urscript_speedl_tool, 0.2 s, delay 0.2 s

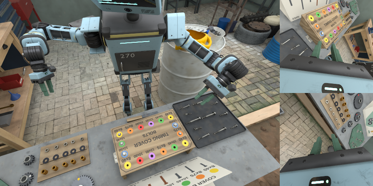R -514 571 494, 5 90 -42, -7 -42 -90, 33. L 291 568 422, -67 67 -32, -71 -48 51, 32. Base. Camera 838, -2 77 64, 100 2 0

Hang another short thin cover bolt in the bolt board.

speedl(in_tool([0.000, 0.000, 0.000, 0.00, 0.00, 0.00]), a=5) # right
rq_move(179) # right
speedl(in_tool([-0.062, -0.050, -0.158, 0.07, 0.02, -0.82]), a=5) # left
rq_move(181) # left
set_base([0.000, 0.000, 0.00])
